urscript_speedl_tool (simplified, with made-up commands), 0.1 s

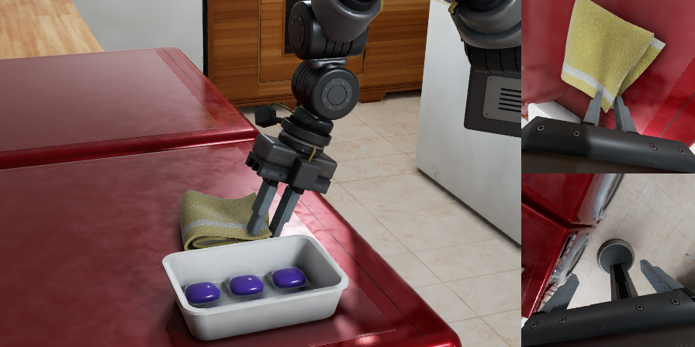R 178 265 1505, 0 100 0, 43 0 90, 110. L 13 513 994, -37 92 -17, 83 40 38, 23. Camera 1523, 1 40 92, 100 -1 0

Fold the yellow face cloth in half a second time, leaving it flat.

right: speedl(in_tool([0.000, 0.000, 0.000, 0.00, 0.00, 0.00]), a=5)
right: rq_move(0)
left: speedl(in_tool([-0.001, -0.003, -0.008, 0.00, 0.00, 0.00]), a=5)
left: rq_move(203)
